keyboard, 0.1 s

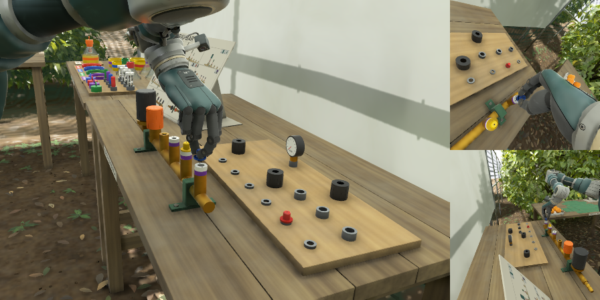R -34 237 652, 0 100 -1, 74 0 -67, 5, tips 15 36 124, 23 55 126, 6 57 125, -10 42 56, -22 42 51. Base. Camera 369, 1 34 94, 100 -4 0

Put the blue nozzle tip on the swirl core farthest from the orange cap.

> d1 f2 x5
